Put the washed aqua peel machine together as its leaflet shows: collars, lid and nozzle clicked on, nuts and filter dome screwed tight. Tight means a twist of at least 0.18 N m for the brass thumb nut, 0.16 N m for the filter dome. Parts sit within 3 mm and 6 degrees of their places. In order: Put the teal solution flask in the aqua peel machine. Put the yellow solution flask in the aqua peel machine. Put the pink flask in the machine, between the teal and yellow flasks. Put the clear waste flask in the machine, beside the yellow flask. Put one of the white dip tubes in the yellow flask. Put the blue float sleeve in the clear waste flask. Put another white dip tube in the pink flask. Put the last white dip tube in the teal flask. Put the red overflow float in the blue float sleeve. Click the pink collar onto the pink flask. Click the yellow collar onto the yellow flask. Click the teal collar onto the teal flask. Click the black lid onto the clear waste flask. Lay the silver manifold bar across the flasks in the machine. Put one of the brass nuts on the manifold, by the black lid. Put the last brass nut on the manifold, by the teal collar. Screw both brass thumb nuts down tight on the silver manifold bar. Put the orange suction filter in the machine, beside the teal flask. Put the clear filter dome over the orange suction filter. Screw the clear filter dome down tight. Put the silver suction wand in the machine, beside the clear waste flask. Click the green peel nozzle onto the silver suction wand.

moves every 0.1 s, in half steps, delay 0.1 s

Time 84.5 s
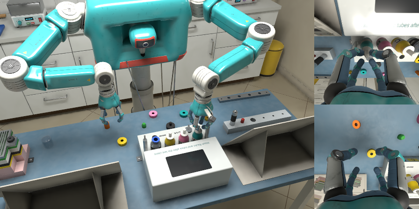C539 R450674440500600501586501449058t500464623i536500623m500536623r464500623e379609426 L538668423499600498449498414023t500518623i518500622m500482622r482500623e594601469

L525450518t500502500
L543470527t500501500
L562490537502500499500
L576506546
L584512549
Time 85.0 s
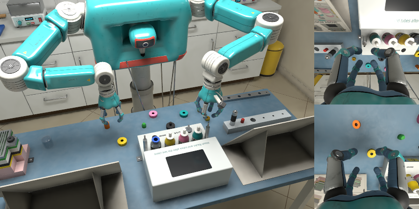C539 R450674440500600501586501449058t500464623i536500623m500536623r464500623e379609426 L547657429499600498449498414033t500523623i523500623m500477623r477500623e603594476

L588514551
L587516554502500499500
L587516554
L588516551
L584518549
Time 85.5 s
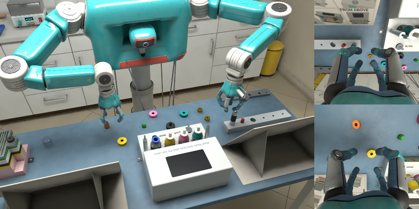C539 R450674440500600501586501449058t500464623i536500623m500536623r464500623e379609426 L571662443500600499449499414033t500523623i523500623m500477623r477500623e617592497

L576520546502500499500
L563528539
L546542528
L527558517
L513570507502500499500e496528488
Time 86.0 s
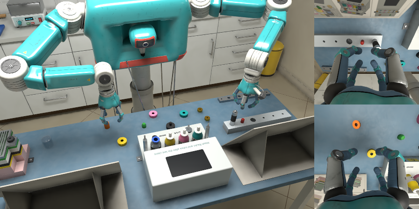C539 R450674440500600501586501449058t500464623i536500623m500536623r464500623e379609426 L590670454500600500449500414033t500523623i523500623m500477623r477500623e622590513

L504568503
L500552500
L499530503
L499510503
hold
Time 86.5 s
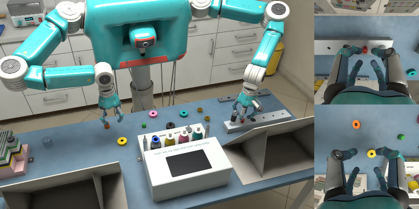C539 R450674440500600501586501449058t500464623i536500623m500536623r464500623e379609426 L592685455500600501449501414033t500523623i523500623m500477623r477500623e621597510

hold
L503512501
L507526501
L504530500
L502524499
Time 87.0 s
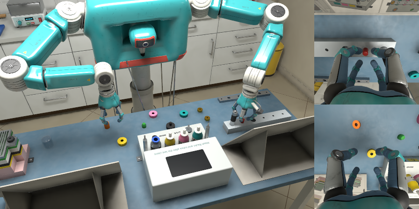C539 R450674440500600501586501449058t500464623i536500623m500536623r464500623e379609426 L592689455500600501449501414033t500523623i523500623m500477623r477500623e621599510

L499514503
hold
hold
Lt500496500i496500500m500504500r503500500
L500496500t500489500i489500500m500511500r511500500
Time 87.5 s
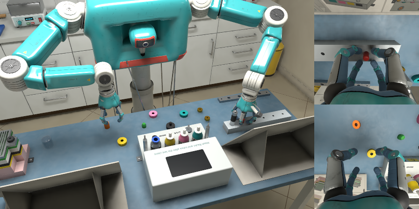C539 R450674440500600501586501449058t500464623i536500623m500536623r464500623e379609426 L593693455500600501449501414033t500523623i523500623m500477623r477500623e620602509

Lt500492497i488500496m500512496r511500496
Lt500498500i498500500m500502500r502500500
Lt500497501i497500501m500503501r503500501
Lt500499502m500501502r501500502
Lt500497501r503500501
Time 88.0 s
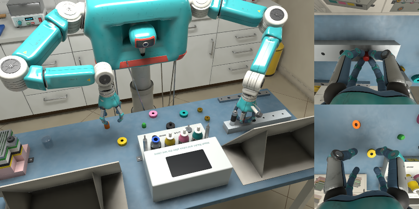C539 R450674440500600501586501449058t500464623i536500623m500536623r464500623e379609426 L593693455500600501449501414017t500515623i515500623m500485623r485500622e620602509

Lt500488494i483500491m500517491r517500491
L498494501t500479486i471500479m500529479r528500480
L498480501t500485491i479500486m500521486r520500487
L500462500t500491495i486500492m500514492r513500493
L501446502t500492496i488500494m500512494r511500494
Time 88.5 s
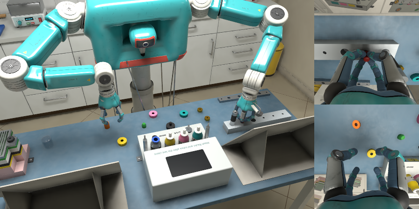C539 R450674440500600501586501449058t500464623i536500623m500536623r464500623e379609426 L593690454500600501449501414009t500511622i511500622m500489622r489500622e620601510

L499434503t500493496i489500494m500511494r510500495
L496416500t500493496i490500494r509500495
L489406497t500494497i491500495m500510495r508500496
L475418491
L458436484i490500495r509500495
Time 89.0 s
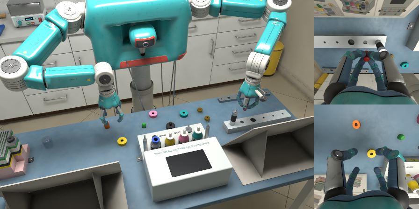C539 R450674440500600501586501449058t500464623i536500623m500536623r464500623e379609426 L591670454500600500449500414010t500512623i512500622m500488623r488500622e622590513

L436454472t500493496
L417470466e482504435
Re500504500 L408480462e472514424
L405486459t500492496i489500494m500512494r511500495e464520417
L405490459t500491495i487500493m500513492r512500493
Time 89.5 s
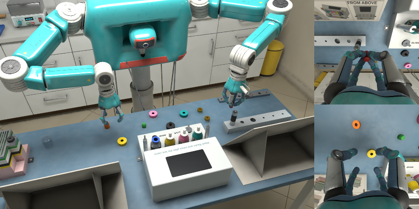C539 R450674440500600501586501449058t500464623i536500623m500536623r464500623e379609426 L571660445500600501449501414010t500511623i512500622m500488623r488500622e618590500

L405490461m500514492r513500493
L404490462
L403488460t500490495i486500492m500514492
L403488460i485500492m500515492
L405488461
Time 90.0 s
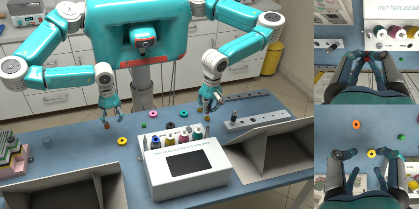C539 R450674440500600501586501448058t500464623i536500623m500536623r464500623e379609426 L544658433500600501449501414009t500511623i512500622m500489622r489500622e604595477

L405490461i486500492
L405492461m500514492
L405494461t500491495i487500493r512500493
L404496462i488500493m500513493r512500494
L405500461t500492495r511500494
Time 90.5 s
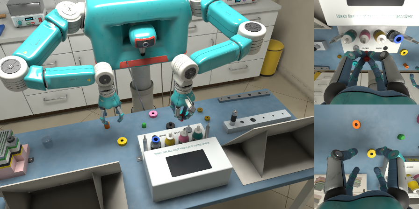C539 R450674440500600501586501449058t500464623i536500623m500536623r464500623e379609426 L518657422500600501449501414010t500511623i511500622m500488622r489500622e581597460

L407506460
L417520466i488500494
L433532474t500490494i486500492m500515491r514500492
L460536485t500488493i483500490m500518489r516500490
L483532493i482500489r517500490
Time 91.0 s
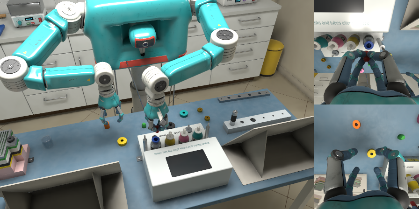C539 R450674440500600501586501449058t500464623i536500623m500536623r464500623e379609426 L496663413500600501449501414009t500511622i511500622m500489622r489500622e556600453

L495520498t500487493i481500489m500519488r518500489
L498504501498500501500
hold
hold
Lt500488493i483500489m500518489r517500490
Li483500490m500517490r516500491
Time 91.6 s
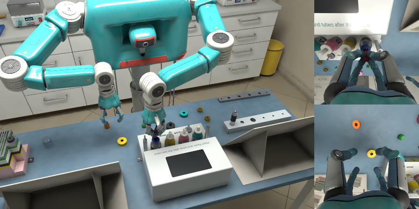C539 R450674440500600501586501449058t500464623i536500623m500536623r464500623e379609426 L495666412500600501449500414009t500511622i511500622m500489622r489500622e553602453

L501504502t500489494i484500491r515500491
L504514503
L504520503499500498500i485500491m500516491r515500492
L503516501r514500492
L501516502t500490494
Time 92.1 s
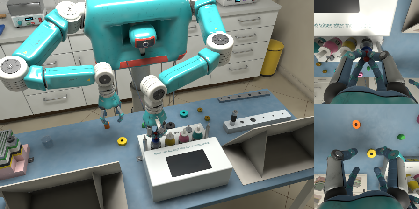C539 R450674440500600501586501449058t500464623i536500623m500536623r464500623e379609426 L495670412501600500449501414009t500511622i511500622m500489622r489500622e553604453

L499518503
L499514503
hold
hold
Lt500489494i484500491m500517490r515500491
hold
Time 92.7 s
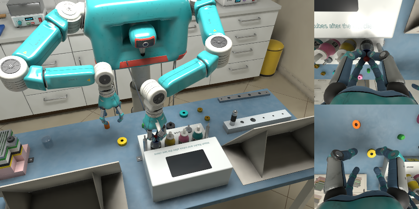C539 R450674440500600501586501449058t500464623i536500623m500536623r464500623e379609426 L495674412501600500449501414009t500511622i511500622m500489622r489500622e552606454

L500498500t500494497i492500496m500509496r508500496
Lt500501500i499500500m500501500r500500501
Lt500502500i501500500m500499500r499500500
Lt500503500i502500500m500497500r497500500
Lt500503499i503500499m500496499r497500499
Lt500505500i506500500m500494500r494500500
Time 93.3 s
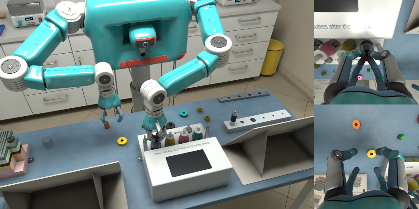C539 R450674440500600501586501449058t500464623i536500623m500536623r464500623e379609426 L495674412501600500449500414014t500514623i513500623m500487623r487500623e552606454

Lt500505500i506500500
Lt500504501r496500501
hold
Lm500499500
L501488502m500499500r499500500
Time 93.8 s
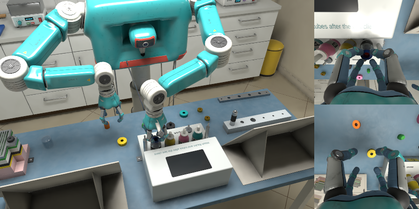C539 R450674440500600501586501449058t500464623i536500623m500536623r464500623e379609426 L495674412501600500449500414026t500520623i519500623m500481623r481500623e552606454

L501470502
L499450503t500508500i509500500m500491500r491500500
L498430505t500516500i517500500m500484500r483500500
L498432513m500485500r485500500
L498450522
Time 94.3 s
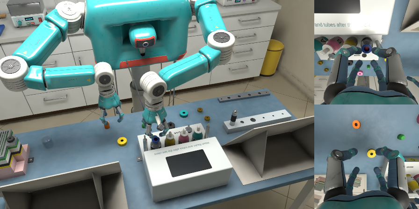C539 R450674440500600501586501449058t500464623i536500623m500536623r464500623e379609426 L495664412501600500449500414041t500528623i527500623m500474623r474500623e554601453

L497478538i504500500
L496508556
L496530574
L495542586
L493550594
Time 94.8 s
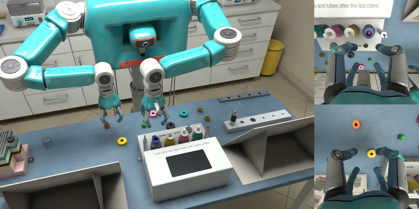C539 R450674440500600501586501449058t500464623i536500623m500536623r464500623e379609426 L495661424501600500449500414059t500536623i536500623m500464623r464500623e560600453

L493552596
R502504499 L493554596
R510514493 L493554594
R517530485 L493552594
R526548475 L493552594
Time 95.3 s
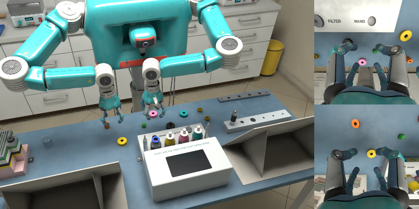C539 R451675440500600501586501449058t500464623i536500623m500536623r464500623e380610426 L493676450501600500449500414059t500536623i536500623m500464623r464500623e563610457

R529562474 L493552594
R526568477 L493552587
R519560485 L495546568501500502500
R510546493 L498538544
R501528497 L499526523
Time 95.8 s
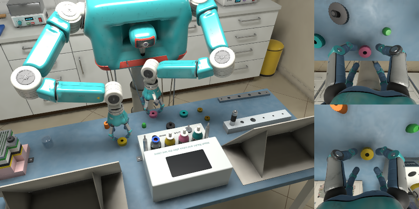C539 R458692433500600502586501449058t500464623i536500623m500536623r464500623e388619427 L491690474500600500449500414059t500536623i536500623m500464623r464500623e561623461

R500510500
L499500503
hold
hold
hold
L502516499
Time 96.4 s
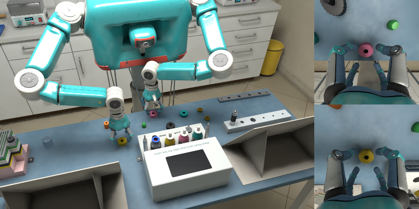C539 R458696433500600501586501449058t500464623i536500623m500536623r464500623e388622428 L491694477500600500449500414059t500536623i536500623m500464623r464500623e560626463

L504532498
L502534499
L498526501
L498514501
hold
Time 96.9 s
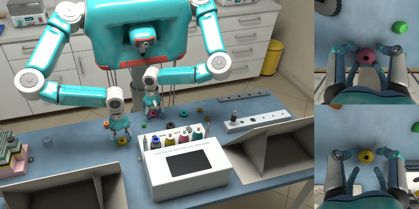C539 R458696433500600501586501449058t500464623i536500623m500536623r464500623e388622428 L491702476500600501449500414059t500536623i536500623m500464623r464500623e560629464

L501498502
Lt500496500i496500500m500504500r504500500
Lt500489500i489500500m500511500r511500500
Lt500491498i488500497m500513497r513500497
Lt500498500i498500500m500502500r502500500
Lt500498500i498500500m500502500r502500500
